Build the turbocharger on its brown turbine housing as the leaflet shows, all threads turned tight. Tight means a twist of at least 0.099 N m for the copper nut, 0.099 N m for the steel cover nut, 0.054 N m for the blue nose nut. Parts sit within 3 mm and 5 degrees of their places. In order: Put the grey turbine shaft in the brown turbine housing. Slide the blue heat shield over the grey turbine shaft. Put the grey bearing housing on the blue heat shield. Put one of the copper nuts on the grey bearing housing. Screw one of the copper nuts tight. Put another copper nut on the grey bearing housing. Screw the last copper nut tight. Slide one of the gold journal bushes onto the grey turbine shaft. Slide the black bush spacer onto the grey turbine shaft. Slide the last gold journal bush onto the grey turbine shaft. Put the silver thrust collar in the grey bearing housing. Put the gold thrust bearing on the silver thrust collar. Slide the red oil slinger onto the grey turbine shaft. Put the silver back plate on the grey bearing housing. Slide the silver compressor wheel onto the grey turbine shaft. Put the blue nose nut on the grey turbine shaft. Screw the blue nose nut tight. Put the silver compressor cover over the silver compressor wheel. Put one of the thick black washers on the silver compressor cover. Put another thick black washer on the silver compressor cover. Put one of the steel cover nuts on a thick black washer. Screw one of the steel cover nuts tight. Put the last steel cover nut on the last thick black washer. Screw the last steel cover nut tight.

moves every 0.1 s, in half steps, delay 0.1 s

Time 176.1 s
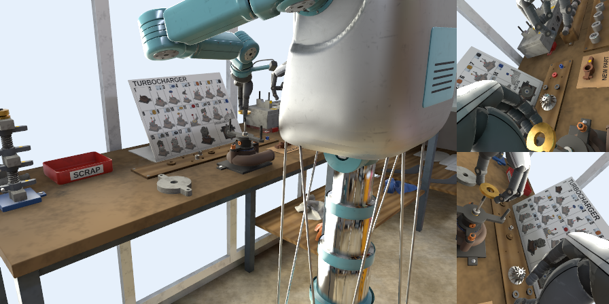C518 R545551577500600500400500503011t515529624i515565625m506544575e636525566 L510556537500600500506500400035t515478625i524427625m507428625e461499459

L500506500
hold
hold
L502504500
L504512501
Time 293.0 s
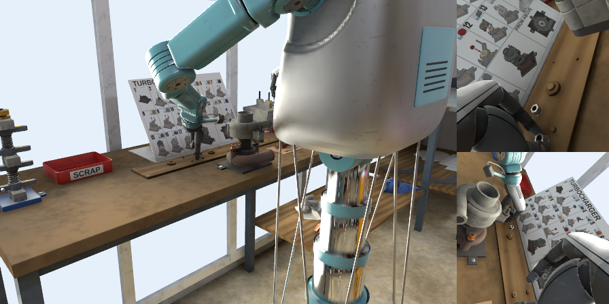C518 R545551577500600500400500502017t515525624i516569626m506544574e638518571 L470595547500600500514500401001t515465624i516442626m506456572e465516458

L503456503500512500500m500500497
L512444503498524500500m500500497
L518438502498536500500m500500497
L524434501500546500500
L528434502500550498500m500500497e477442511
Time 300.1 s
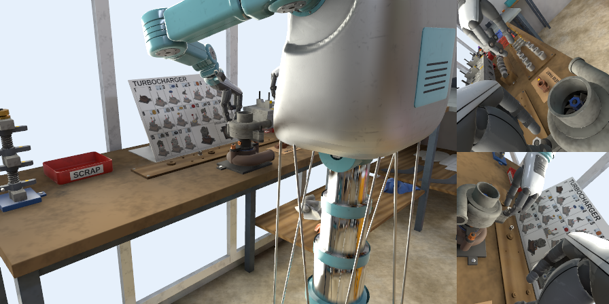C518 R545551577500600500400500502017t515525624i516569626m506544574e638519571 L500564550500600500427500432009t515470624i515436626m506456574e462499470

L500500520
L504498517
L509498516t500496499
L514498511t500494499
L519498506e504492509
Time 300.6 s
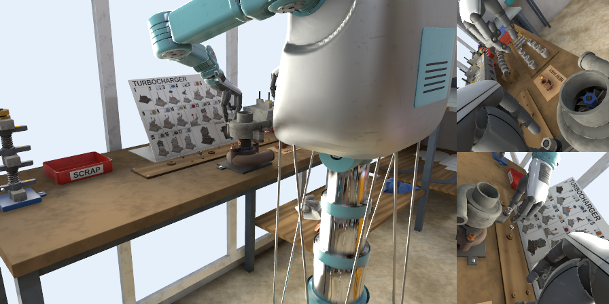C518 R544551577500600500400500502017t515525624i516569626m506544574e638519571 L500564554500600500427500432014t514475625i515436626m506456574e464499473

L521498498t502492498
L520498492t505490498
L520492492t508490498
L522478503t511489499
L514472503t513489499
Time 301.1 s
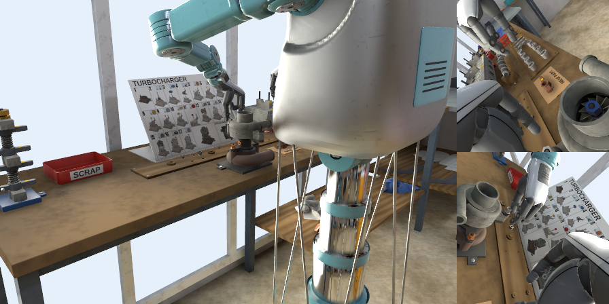C518 R544551577500600500400500502017t515525624i516569626m506544574e638518571 L502564554500600500427500432013t507474624i515436626m506456574e464498473

L490476492t513493499
L471488482t501502500
L474502470t497505501
L486516470t496506501
L498528483t497504501
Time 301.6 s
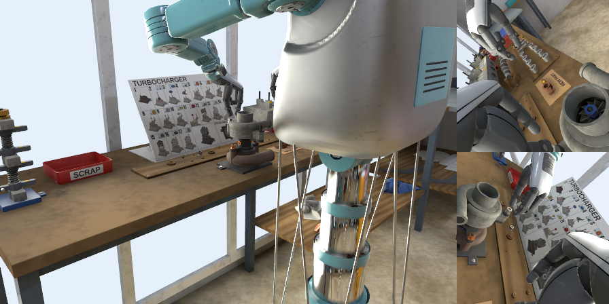C518 R544551577500600500400500502017t515525624i516569626m506544574e638518571 L500560551500600500427500432005t518466623i515436626m506456574e461496470

L504526501
L501514516
L500502520
hold
hold
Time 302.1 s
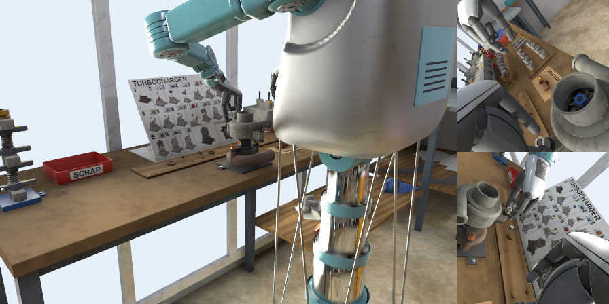C518 R545551577500600500400500502017t515525624i516569626m506544574e638518571 L499564552500600500427500432011t515472625i515436626m506456574e462499470

Lt500497499
hold
L501500506
L499500512t499496499
L503500515t499495499
L509500514t499494499
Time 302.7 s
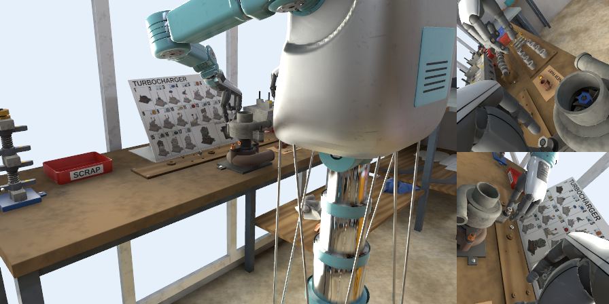C518 R544551577500600500400500502017t515525624i516569626m506544574e638518571 L499564553500600500427500432012t516473625i515436626m506456574e463499471

L514500511t500493499
L520500504e504496511
L519500496t503493499e499492506
L519500490t505494499
L516494491t507496500
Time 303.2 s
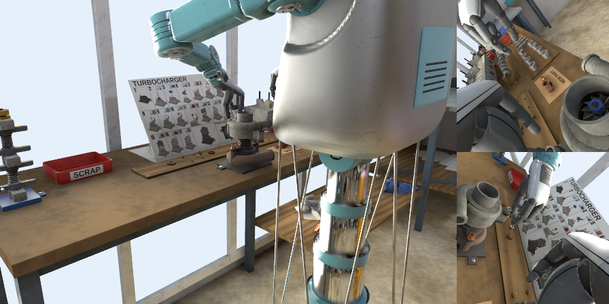C518 R544551577500600500400500502017t515525624i516569626m506544574e638519571 L502564555500600501427500432008t510469624i515436626m506456574e464498474

L516482499t509499501
L502476502t507503501
L480478498t501504501
L469490483t498504501
L476502468
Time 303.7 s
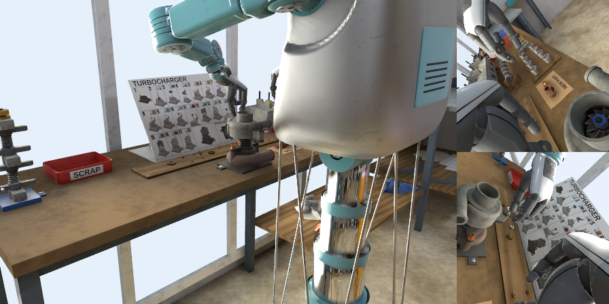C518 R545551577500600500400500502017t515525624i516569626m506544574e638518571 L503560555500600500427500432005t518467624i515436626m506456574e463496473

L486516468t498502500
L498528483
L502528500
L501514516
L501502523
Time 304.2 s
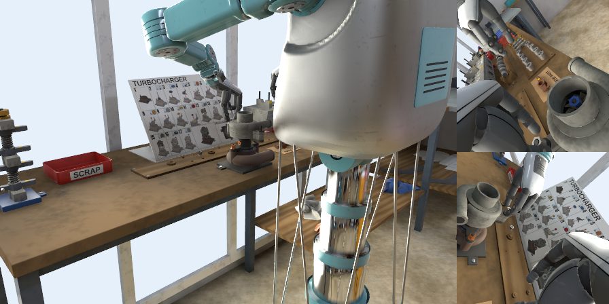C518 R545551577500600500400500502017t515525624i516569626m506544574e638518571 L499564549500600500427500432009t515470624i515436626m506456574e461498469

L502500521
L504500517
L509500514t500496499
L514498511
L517498506t501493499
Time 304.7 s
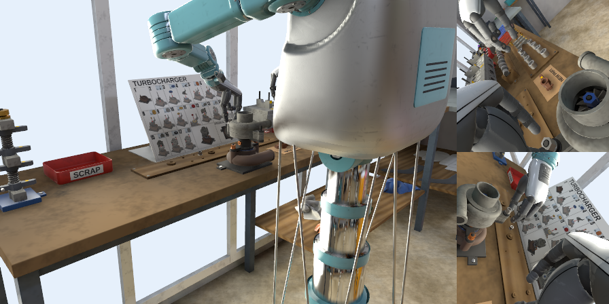C518 R544551577500600500400500502017t515525624i516569626m506544574e638518571 L500564554500600500427500432014t514475625i515436626m506456574e464499473

L519498498t503492499
L520498492t505491499
L520492494t508490499e496488501
L524478503t511489499
L516470503t513488498
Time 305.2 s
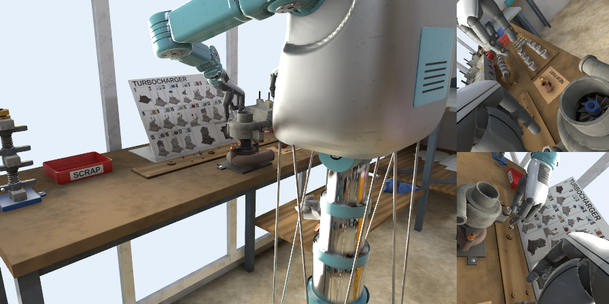C518 R544551577500600500400500502017t515525624i516569626m506544574e638519571 L502564554500600500427500432014t507475625i515436626m506456574e464498473

L491476492t514490498
L469488481t502501500
L474502470t497505501
L486516470t495506501
L498528483t497504501
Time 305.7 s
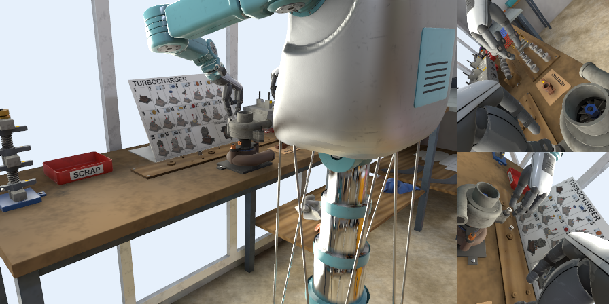C518 R544551577500600500400500502017t515525624i516569626m506544574e638519571 L500560551500600500427500432005t518466624i515436626m506456574e461496470

L504526501
L501514516
L499504522
L500500520
L504498517
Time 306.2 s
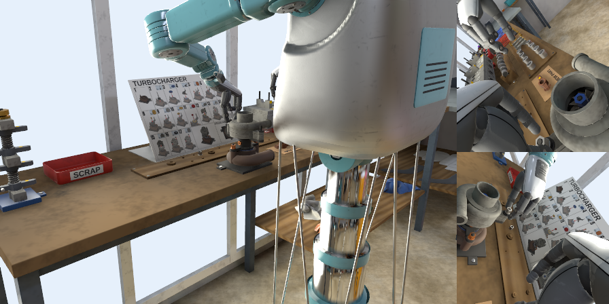C518 R545551577500600500400500502017t515525624i516569626m506544574e638519571 L499564552500600500427500432011t516472625i515436626m506456574e462499471

L509500516
L514500511t499495499
L519498506t500493499
L521498498t502492498
L518500492t504491498
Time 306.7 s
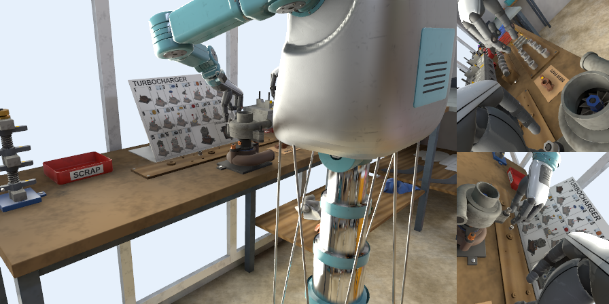C518 R544551577500600500400500502017t515525624i516569626m506544574e638519571 L501564555500600500427500432014t511475625i515436626m506456574e464499473

L520492492t507490498
L524478501t510489498e500482508
L514470503t513489499
L489476494t513493499
L473486490t502502501
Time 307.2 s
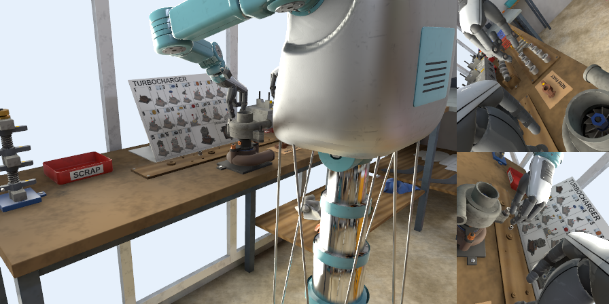C518 R545551577500600500400500502017t515525624i516569626m506544574e638518571 L504561555500600500427500432005t515466623i515436626m506456574e464496474

L483496494t497505501
Lt496506502
Lt497504501
hold
L496502491
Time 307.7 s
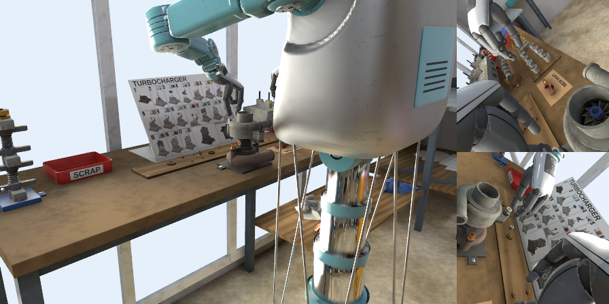C518 R545551577500600500400500502017t515525624i516569626m506544574e638518571 L501559554500600500427500432008t516470625i515436626m506456574e462496472

L489506475
L490516471
L498528483
L502528500
L501514516
